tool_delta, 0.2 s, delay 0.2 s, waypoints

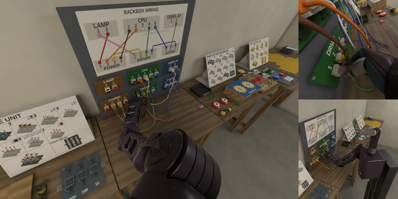R -65 609 662, -42 54 72, 91 27 33, 7, tips 5 24 106, 15 49 107, 5 38 53, -8 36 47, -19 35 43. Base. Head -65 43. Camera 1578, 0 68 73, 100 0 0

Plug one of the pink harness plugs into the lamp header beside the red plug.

R501500502499500499493t509534489i503472488m500500500r500500500l500499501 B500500500
